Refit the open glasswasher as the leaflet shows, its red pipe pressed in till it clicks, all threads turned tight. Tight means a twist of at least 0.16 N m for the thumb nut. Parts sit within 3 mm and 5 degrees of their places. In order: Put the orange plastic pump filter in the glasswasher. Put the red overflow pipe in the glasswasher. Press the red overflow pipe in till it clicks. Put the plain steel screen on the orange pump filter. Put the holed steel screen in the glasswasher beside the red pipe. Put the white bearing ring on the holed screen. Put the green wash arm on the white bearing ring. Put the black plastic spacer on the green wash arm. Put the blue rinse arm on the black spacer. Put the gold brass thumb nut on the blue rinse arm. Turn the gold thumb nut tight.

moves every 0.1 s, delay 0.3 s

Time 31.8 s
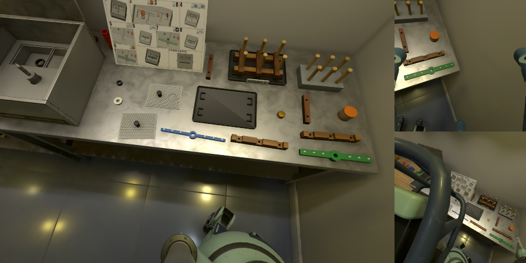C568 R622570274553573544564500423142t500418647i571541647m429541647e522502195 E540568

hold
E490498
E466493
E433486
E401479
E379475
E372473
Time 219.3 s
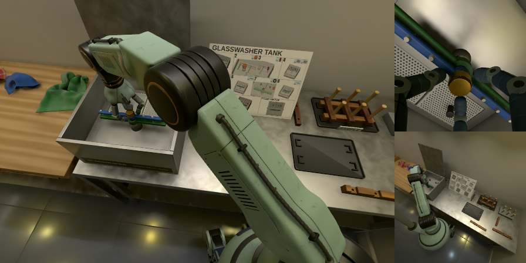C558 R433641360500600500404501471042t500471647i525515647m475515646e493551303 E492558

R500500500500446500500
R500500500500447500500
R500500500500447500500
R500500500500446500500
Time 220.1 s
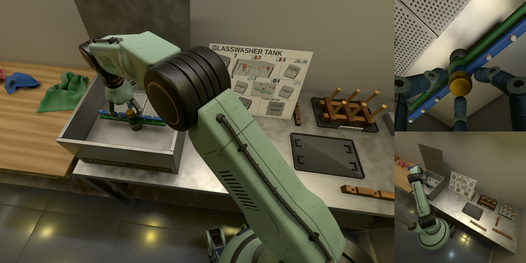C558 R433641360500600500534500406042t500471647i525515647m475515646e493551303 E492558

hold
hold
R500500500500501500500t500505500i495497500m504497500
R500500500500502500500
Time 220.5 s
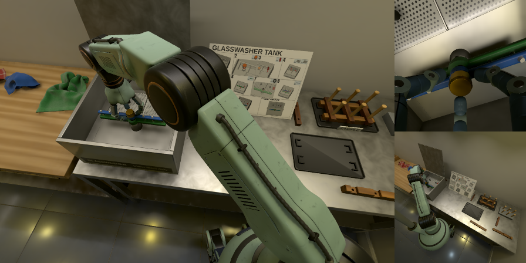C558 R433641360500600500550500414042t500471647i525515647m475515646e493551303 E492558

R500500500500502500500t500505500i495497500m504497500
R500500500500504500500t500505500i496498500m504498500
R500500500500512500500t500504498i494496497m506497498
R500500500500522500500t500514494i481489490m518490491
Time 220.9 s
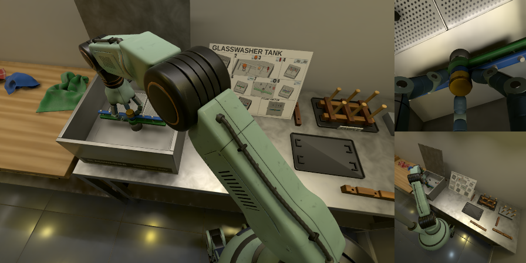C558 R433641360500600500549500413033t500475647i521512647m478512647e493551303 E492558

R500500500500526500500t500516493i478488488m519489489
R500500500500527500500t500516492i477489487m519487488
R500499500500527500500t500516492i475490486m519485488
R500499500500527500500t500518491i472491484m520482486
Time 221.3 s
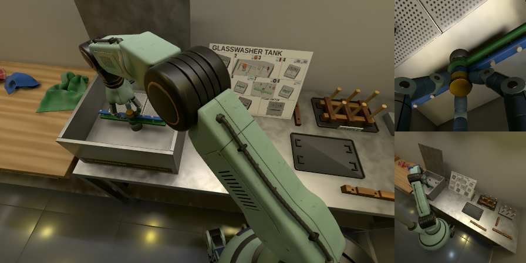C558 R433641360500600500523500403026t500479646i520508646m483512646e493551303 E492558

R500499500500527500500t500520490i469492482m521479484
R500499500500526500500t500522488i466492480m521476482
R500500500500494500500i466494480m520475482
Rm519474482
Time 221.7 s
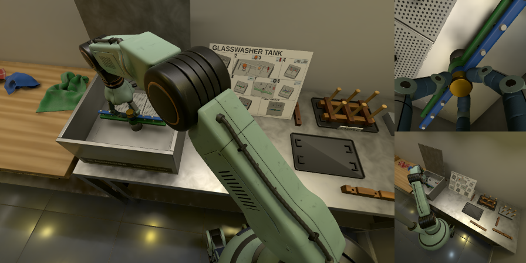C558 R433641360500600500483500402025t500480645i521505646m486515645e493551303 E492558

hold
hold
hold
R499500500500507500500i467492480m524475480
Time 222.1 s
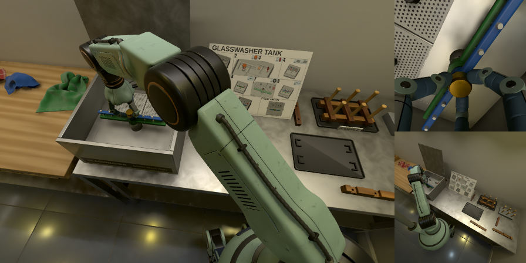C558 R433641360500600500488500401024t500480645i519507645m483513645e493551303 E492558

R499500500500513500500i466492480
R499500500500510500500m523474480
Ri466493479
hold
hold
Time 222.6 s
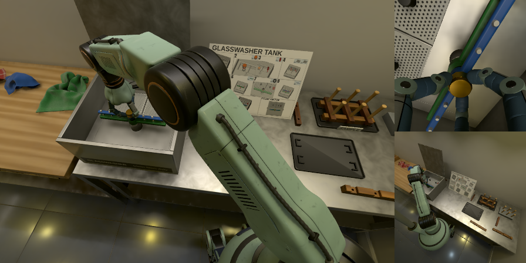C558 R433641360500600500477500403024t500480645i519507645m484512645e493551303 E492558

R499499500t500512495i482494492m514488492
Rt500501500i500499500m501500500
Rt500498500i502501500m498501500
R500499500t500496500i503502500m496501500
Rt500492500i506506500m492502500
Rt500491500i506507500m492502501
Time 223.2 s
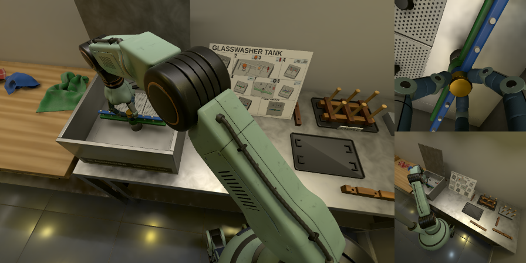C558 R433641360500600500476500403028t500478646i521508646m483514646e493551303 E492558

Rt500494501
R500494500t500490501i508507501m490505501
R500483500t500485500i513509500m485508500
R502471498m487507500
